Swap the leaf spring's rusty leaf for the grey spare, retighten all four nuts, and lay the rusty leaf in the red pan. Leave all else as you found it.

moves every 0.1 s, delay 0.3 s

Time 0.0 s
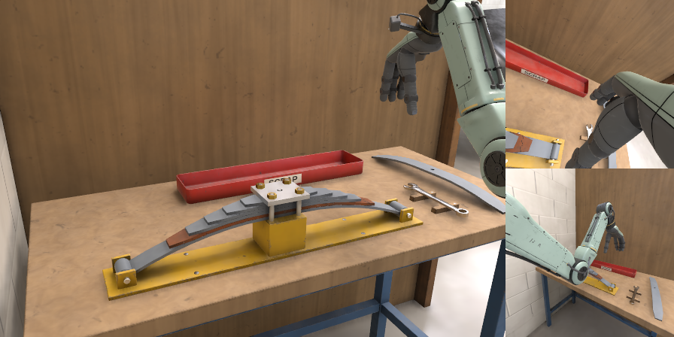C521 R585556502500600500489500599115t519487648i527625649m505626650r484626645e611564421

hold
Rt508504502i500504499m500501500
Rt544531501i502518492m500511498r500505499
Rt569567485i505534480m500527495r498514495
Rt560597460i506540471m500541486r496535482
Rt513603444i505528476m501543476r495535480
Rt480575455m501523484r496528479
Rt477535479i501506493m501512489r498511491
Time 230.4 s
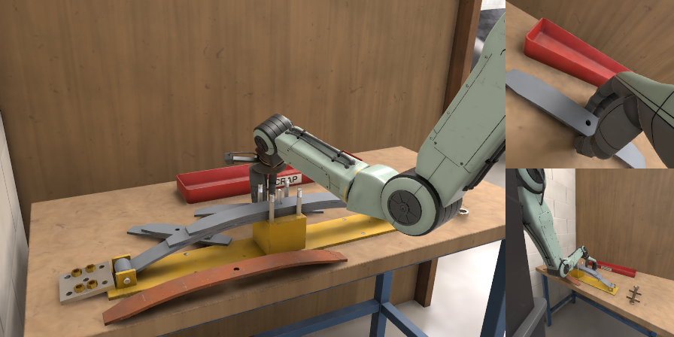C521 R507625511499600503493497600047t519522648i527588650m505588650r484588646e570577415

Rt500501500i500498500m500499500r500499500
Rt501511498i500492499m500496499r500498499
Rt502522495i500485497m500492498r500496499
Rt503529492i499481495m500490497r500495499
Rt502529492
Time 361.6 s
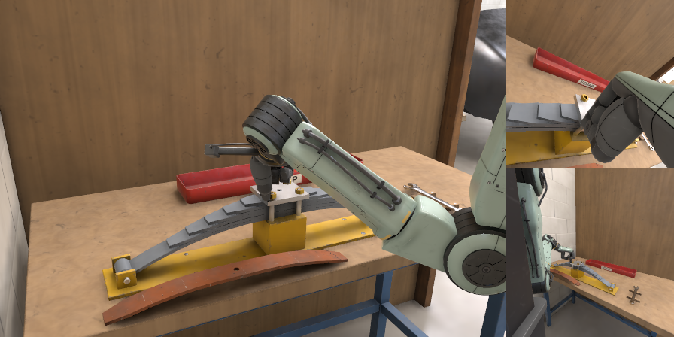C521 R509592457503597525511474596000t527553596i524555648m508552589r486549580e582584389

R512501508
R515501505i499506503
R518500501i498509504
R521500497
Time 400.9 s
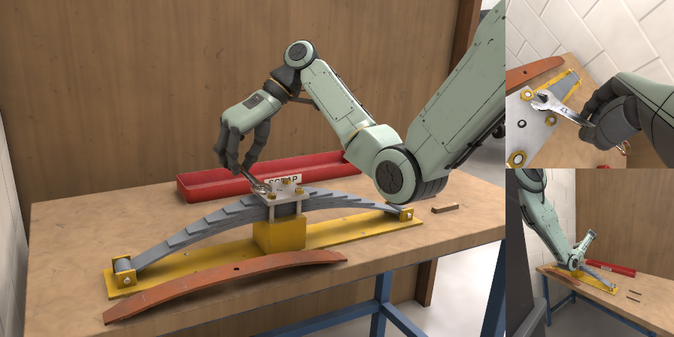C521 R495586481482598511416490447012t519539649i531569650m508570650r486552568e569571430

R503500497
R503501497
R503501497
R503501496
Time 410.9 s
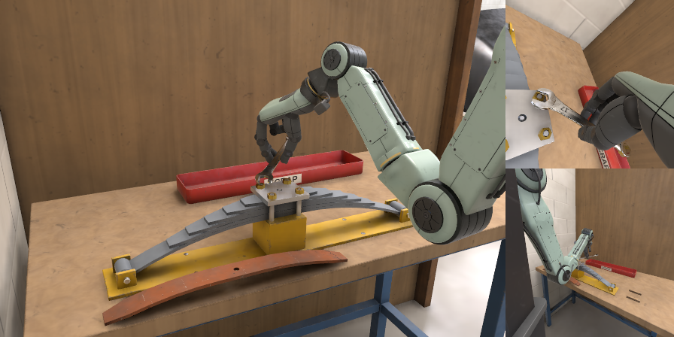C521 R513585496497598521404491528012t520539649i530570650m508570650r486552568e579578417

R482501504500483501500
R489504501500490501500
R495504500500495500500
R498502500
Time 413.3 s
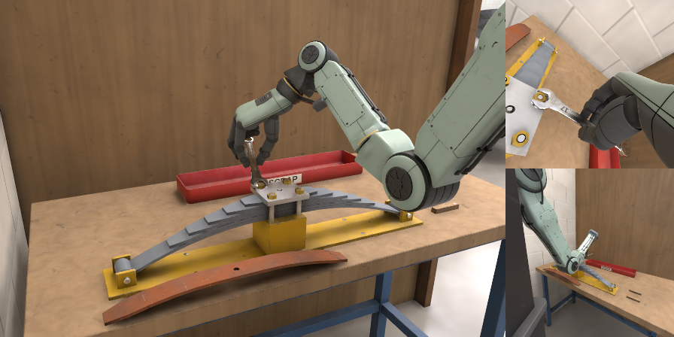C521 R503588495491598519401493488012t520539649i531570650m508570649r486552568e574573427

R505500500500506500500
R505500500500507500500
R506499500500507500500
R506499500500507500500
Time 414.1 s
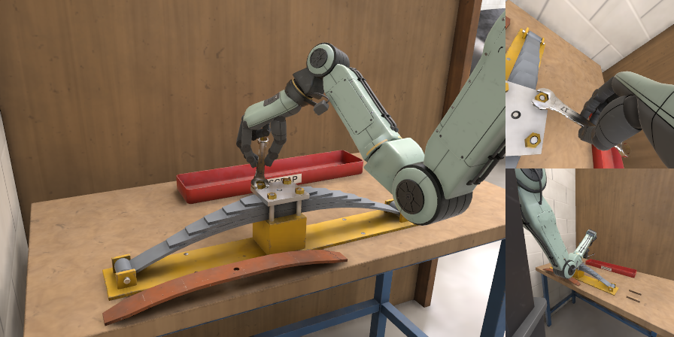C521 R508588495494598520401493509012t520539649i531570650m508570649r486552568e577576421

R506500499500507499500
R505499499500507499500
R505499499500507500500
R506500499500507500500
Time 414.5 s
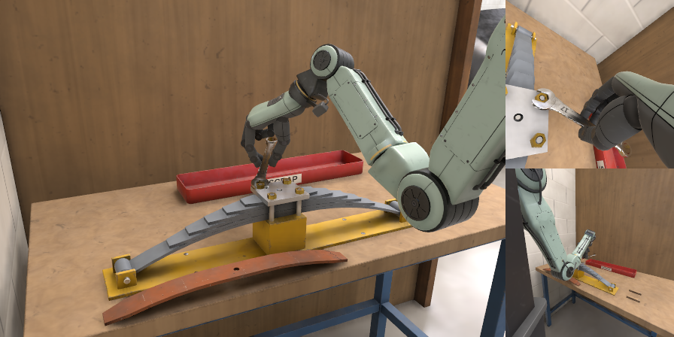C521 R510588495497598520402493520012t520539649i531570650m508570649r486552568e578578418

R506500498500507500500m499490495
R505499498500507500500
R505499498500507500500
R505500498500507500500
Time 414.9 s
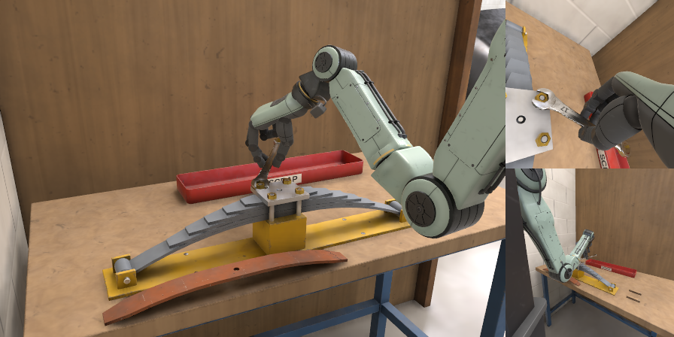C521 R513588494499598520405493531012t520539649i531570650m508570649r486552568e579579415

R505499498500507500500
R505499498500507500500
R506500498500507499500
R506500497500507499500
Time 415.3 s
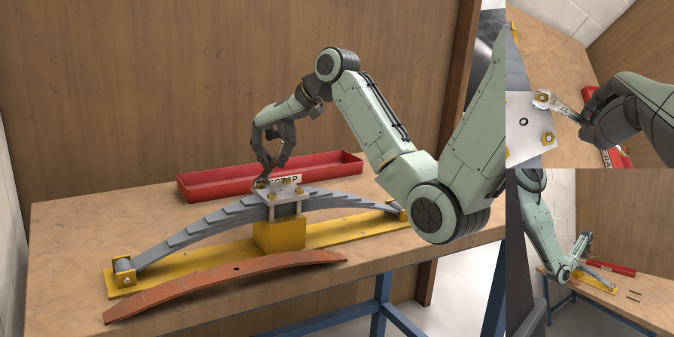C521 R515588494501598520409493541012t520539649i531570650m508570649r486552568e580580412

R505499497500507500500
R505499497500507500500
R505499497500507500500
R505500497500507500500
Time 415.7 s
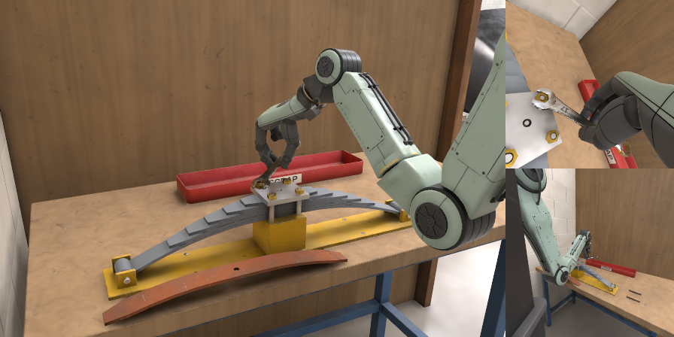C521 R517588493504598520414493551012t520539649i531570650m508570649r486552568e581581410

R505500497500506500500
R505499497500506499500
R505499496500507499500
R505500496500507500500
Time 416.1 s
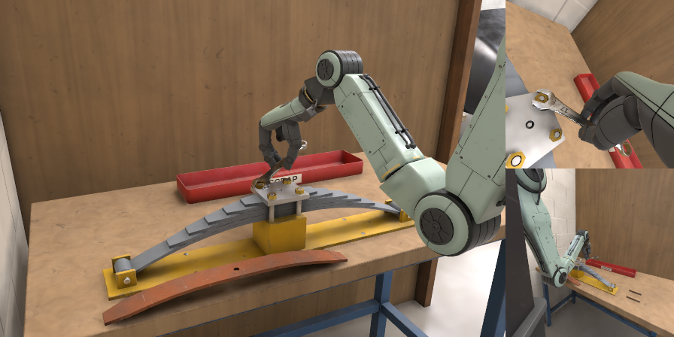C521 R519588491506598519420493559012t520539649i531570650m508570649r486552568e582582407

R505500496500507500500
R505499496500507500500
R505499496500507500500
R505499496500507500500
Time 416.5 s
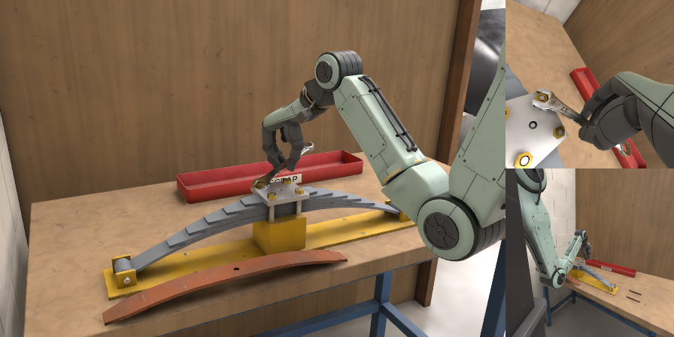C521 R521588490508598519427493568012t520539649i531570650m508570649r486552568e583582405

R504499496500507500500
R504499495500507499500
R505500495500507499500
R505500495500507500500
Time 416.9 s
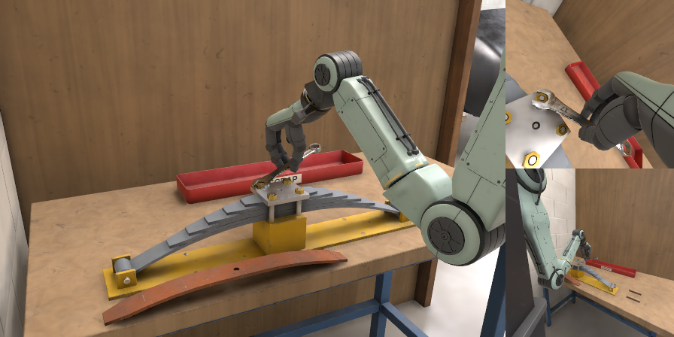C521 R523588488510598518435493575012t520539649i531570650m508571649r486552568e583583403

R505500495500507500500t501525491
R504499495500507500500
R504499495500507500500
R504499494500507499500
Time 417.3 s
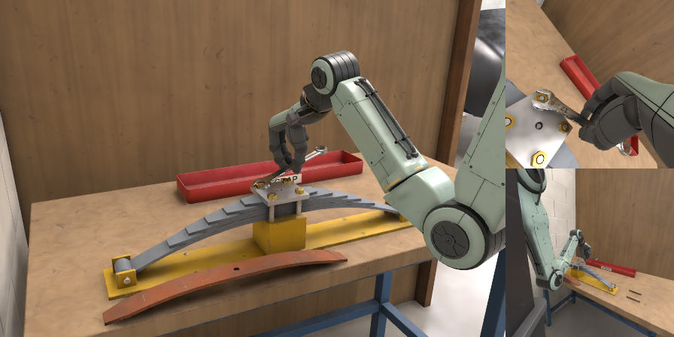C521 R524588486512598517443493582012t519540648i531570650m508571649r486552568e583583401

R504499494500507499500
R505500494499507500500
R504500494499507500500
R504499494500507499500
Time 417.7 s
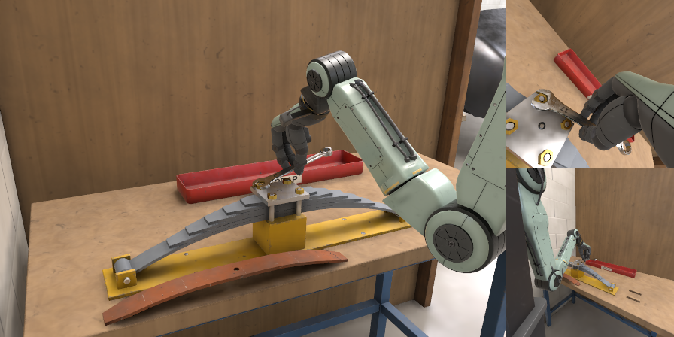C521 R526588485514598516452492588012t519540648i531570650m508571649r486552568e583583399

R504499493500507499500
R504500493499508500500
R504500493499508500500
R504500493500507500500
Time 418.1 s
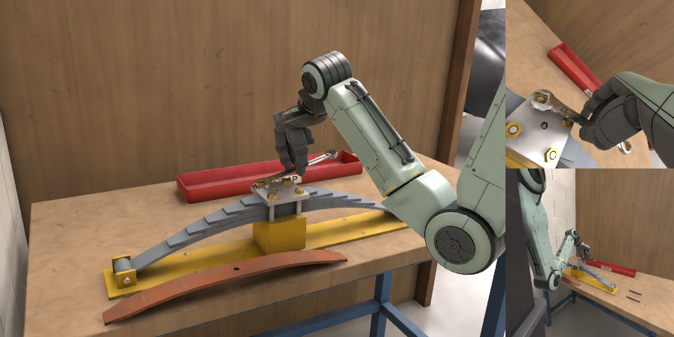C521 R527588482516598514462492592012t519540648i531571650m508572649r486552568e583583399

R503500493500507499500
R501499499500500500500
hold
hold
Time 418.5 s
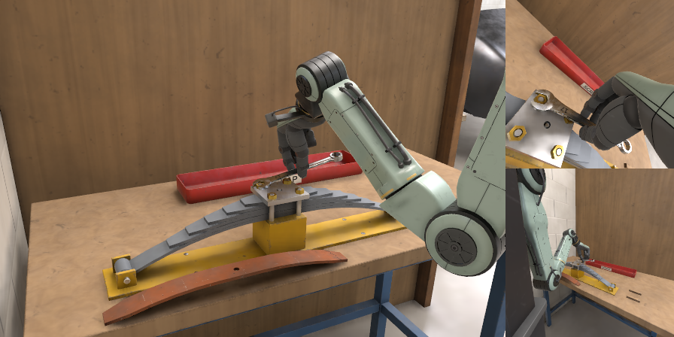C521 R528588480517598513473492596012t519540648i531571650m508572649r486552568e582583398

hold
hold
hold
R501499500500499500500t503524491i497484494m500488495
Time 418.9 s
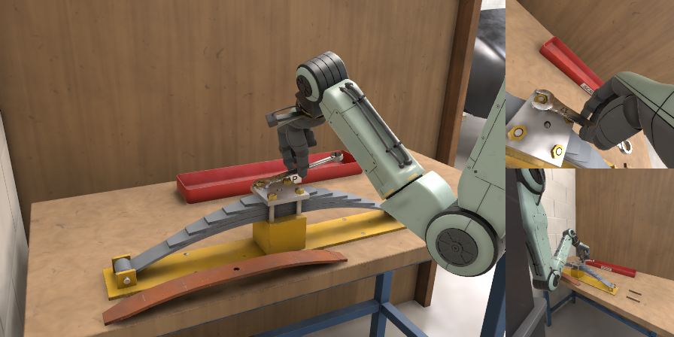C521 R528588481516598513471492595012t519540648i531571650m508572649r486552568e583583398

R501499501500497499500
R501500502499495499500
R502500502499496500500
R503499502
R504498502
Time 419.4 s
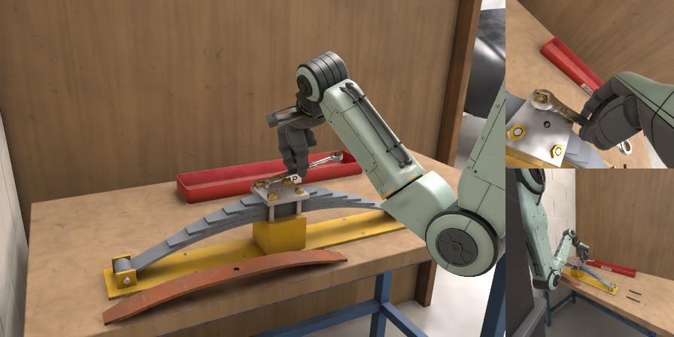C521 R528588481516598514468492594012t520540648i531570650m509571649r486552568e583583398

R505498503m499490496
R506498504
R508497505500499500500
R508494505500498500500
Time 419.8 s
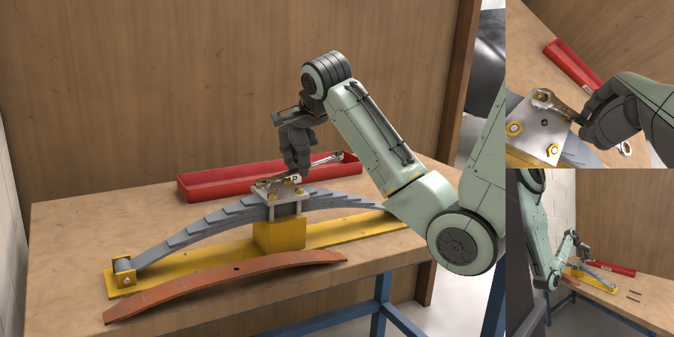C521 R529587482516598513466493594012t520540649i531570650m509571649r486552568e583583398

R506492505500497500500
R504492506500493500500
R503494509499488500500
R503497511499482501500
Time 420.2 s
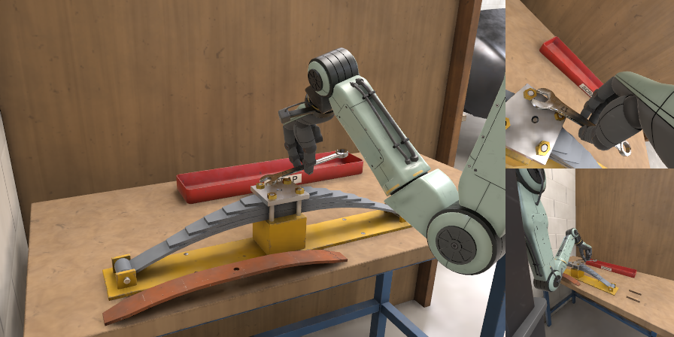C521 R532586484515598514464493593012t519540648i531570650m509571650r486552568e584583400

R503499513499477501500
R501499513499474501500
R499500511499473501500
R498501509499473501500
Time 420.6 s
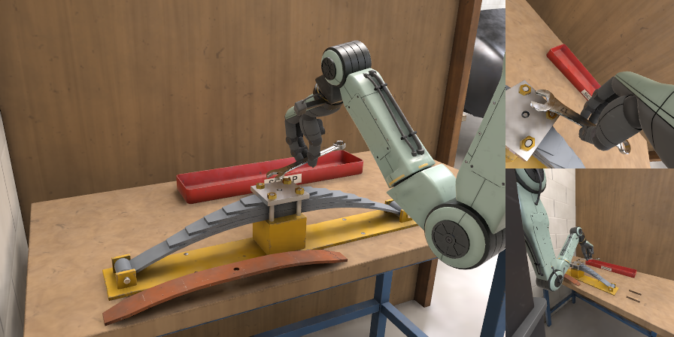C521 R533584488512598515444494583012t519539648i531570650m509571650r486552568e585583403

R496501508499474501500
R495501505499474501500
R494501503498475501500
R495503501498479501500t504525491i497486494
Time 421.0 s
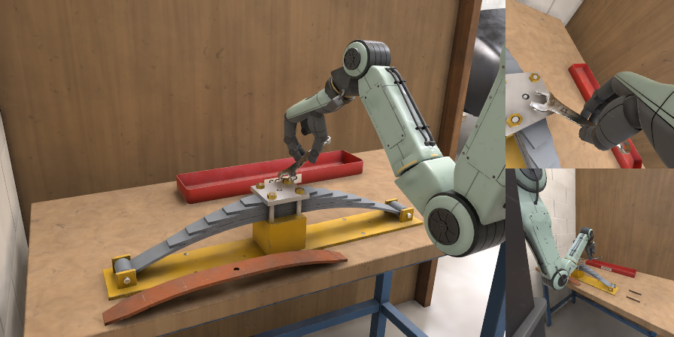C521 R532584493504598517416494553012t519539648i531570650m509571650r486552568e586581411

R496504500499484500500
R497506499500490500500
R498508499499495500500
R500506499
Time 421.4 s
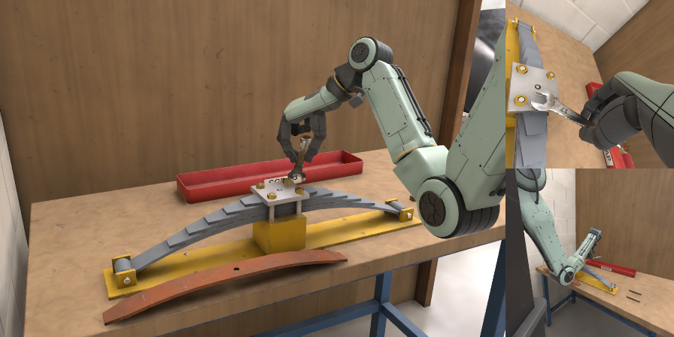C521 R530586494498599516402494521012t519539648i530570650m509571650r486552568e585579418

hold
hold
hold
R499499499501501500500
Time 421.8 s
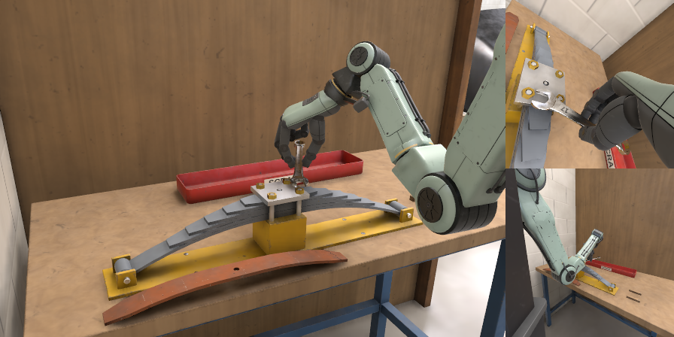C521 R529588494497599515401495514012t519539648i530570650m509571650r486552568e585579418

R498499498502503500500
R499499498502504500500
R500500498
R500500497
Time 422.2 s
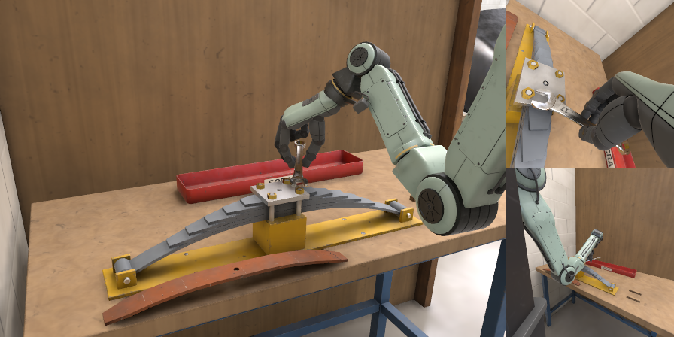C521 R529588494497599516402494516012t519539648i530570650m509571650r486552568e585579417

R500500497
R501500497
R501500496
R500500496i498486495m498489495
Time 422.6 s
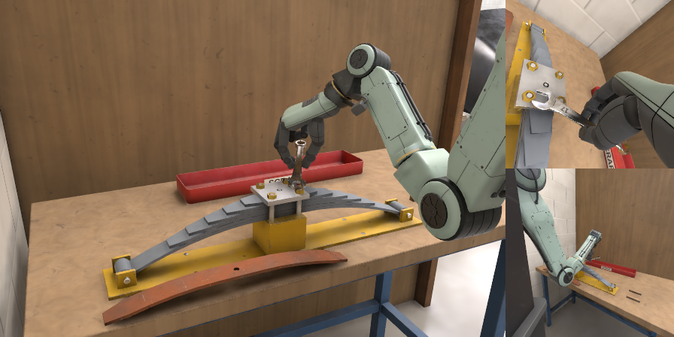C521 R529588493497598517402494518012t519539648i530570650m509571650r486552568e586580415

R500501495
R501501494
R501500494
R501500495500501499500
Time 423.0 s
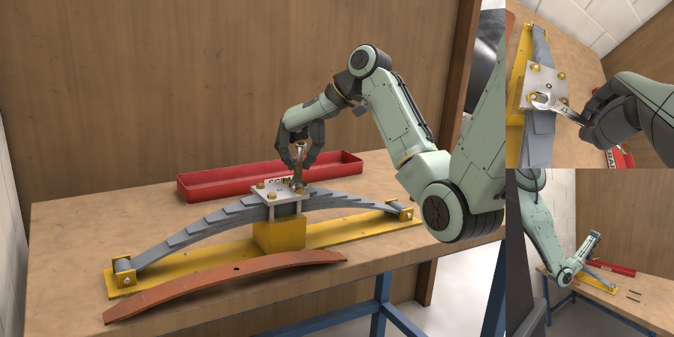C521 R529589491497598517402494518012t519540648i530570650m508571650r486552568e586581414

R503500496500504499500
R504500497500506500500
R505500498500506500500
R505499498500506500500
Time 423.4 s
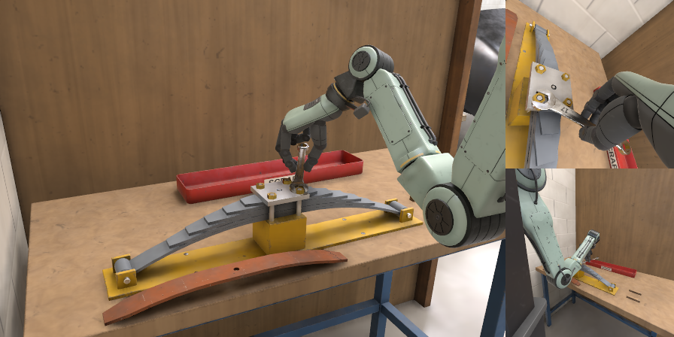C521 R530589489499598517402495521012t519540648i530570650m508571650r486552568e587581411

R505499498500507500500
R505500498500507500500
R505500498500507500500
R505500498500507500500
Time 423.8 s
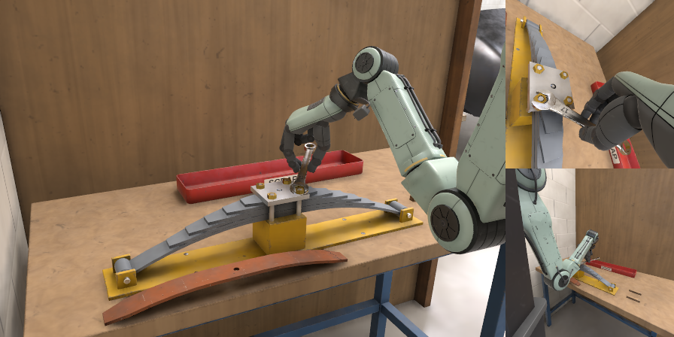C521 R532589488500598517405495530012t519540648i530570650m508571650r486552568e588582408

R504499498500507500500
R505499498500507500500
R505500497500507500500
R505500497500507500500
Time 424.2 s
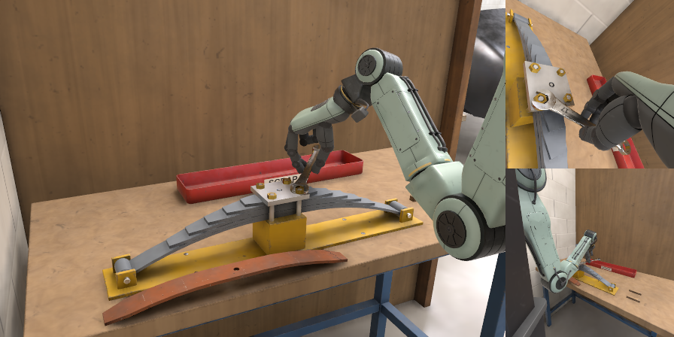C521 R534589488502598517409494541012t519540648i530570650m508571650r486552568e589583405

R505499497500507500500
R505499497500507500500
R504500497500507500500
R504499497500507500500
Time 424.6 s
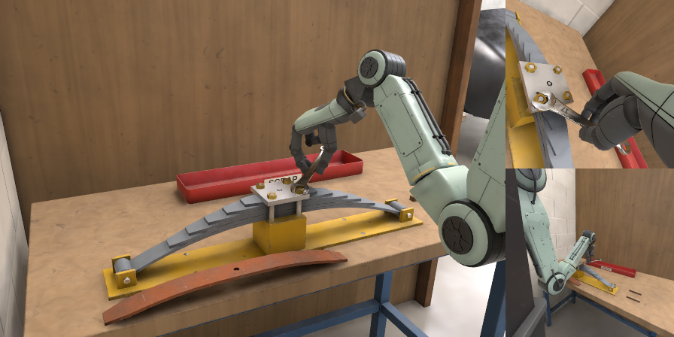C521 R537589487503599517414494550012t519540648i530570650m508571650r486552568e590584402

R505499497500507499500
R505500496500507499500
R504500496500507500500
R504499496500507500500
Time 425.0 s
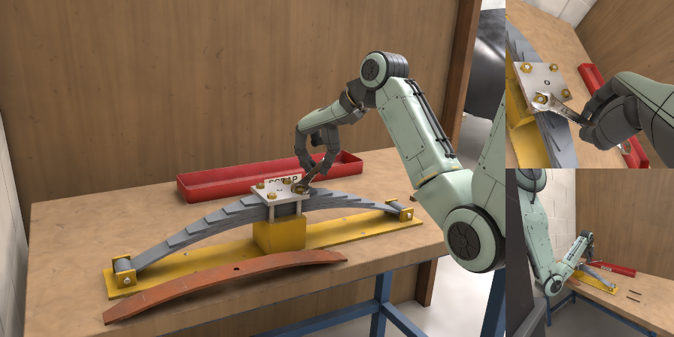C521 R539589486505598516420494559012t519540648i530570650m508571650r486552568e591584399

R504499496500507500500
R504500496500507500500
R504500496500507500500
R504499495500507500500
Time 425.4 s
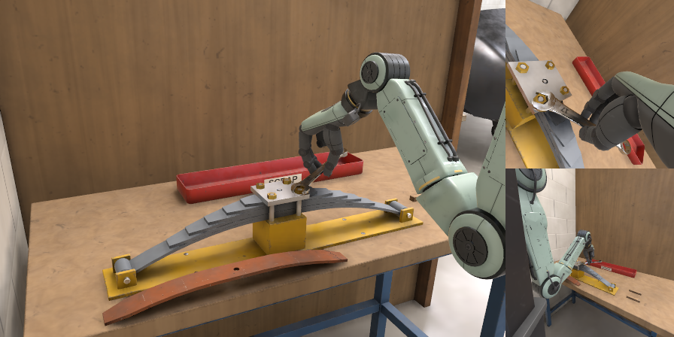C521 R541589484507598516426494567012t519540648i530570650m508571650r486552568e592585396

R504499495500507500500
R504500495500507499500t505525491i499487495m499488494
R504500495500507499500
R504499495500507500500
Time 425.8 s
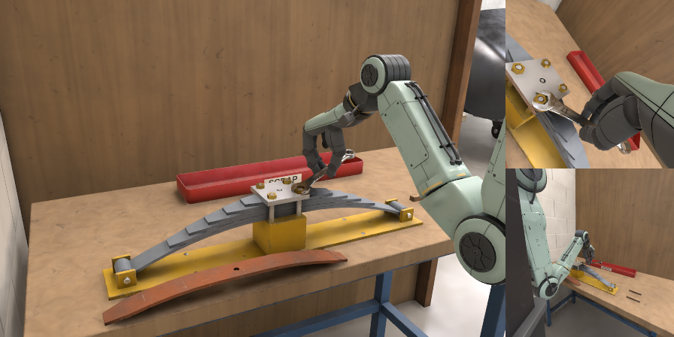C521 R543589483508598515434494575012t519540648i530570650m508571650r486552568e593585393

R503499495500507500500
R503500495499507500500
R503500494499507500500
R503500494500507500500
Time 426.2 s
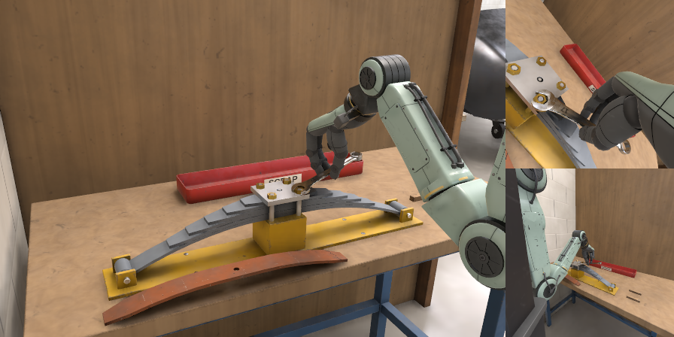C521 R544589481510598515442494582012t519540648i531570650m508571649r486552568e593585391

R503499494500507500500
R503499493500507499500
R503500493500507499500
R503500494499507500500
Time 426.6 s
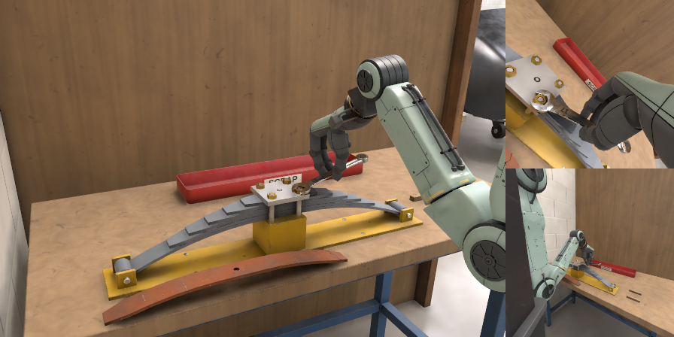C521 R546589479511599513452494587012t519540648i531570650m508571649r486552568e594585389

R503500494499507500500
R502499493500507500500
R503499493500507500500
R503500493499507500500
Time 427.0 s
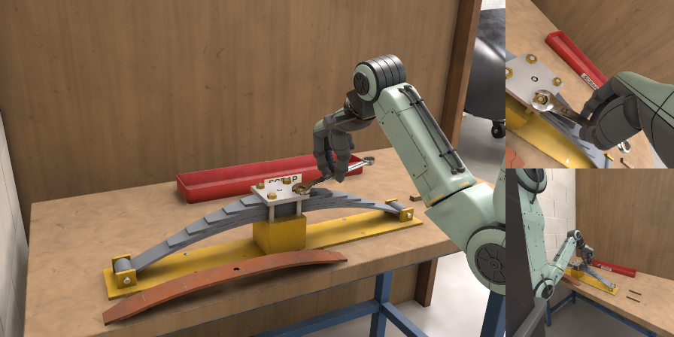C521 R547589477513599512461494592012t519540648i531570650m508572649r486552568e595585388

R502500493499507499500
R502500493500508499500t506525491i497486494m500487494
R502500492500508500500
R502500492499507500500
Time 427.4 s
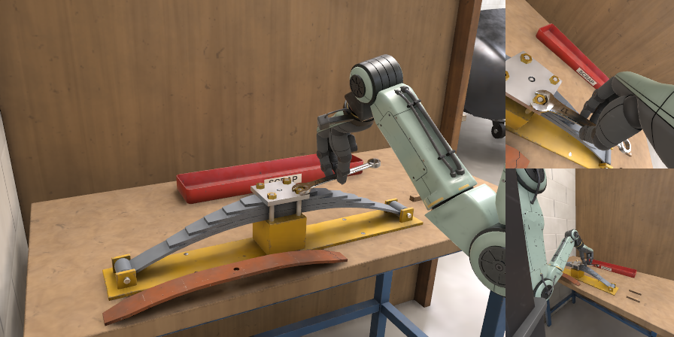C521 R548589475514598510471494596012t519540648i531570650m508572650r486552568e595585387

R501500492499507500500
R501500492499507500500
R501500492499507499500
R499499501500498500500
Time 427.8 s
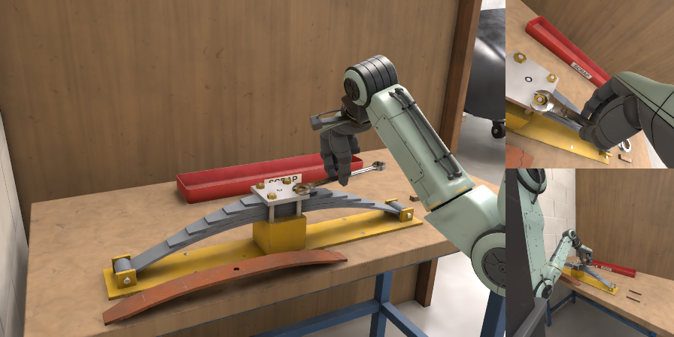C521 R549589473515599509482494598012t519541648i530571650m509573650r486552568e595585386

hold
hold
hold
hold
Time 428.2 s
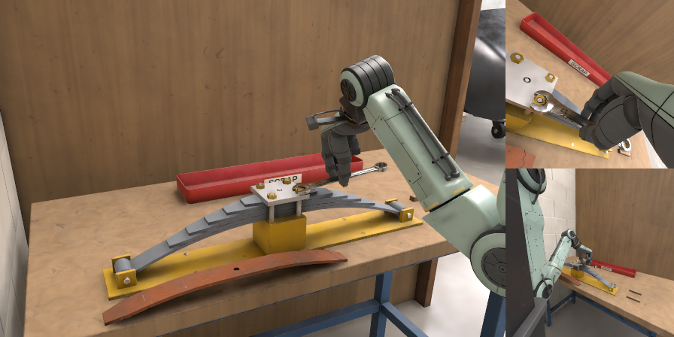C521 R549589472515599509483494598012t519540648i530570649m509572649r486552568e595585387

hold
R499500501500497500500
R499500502499495500500
hold
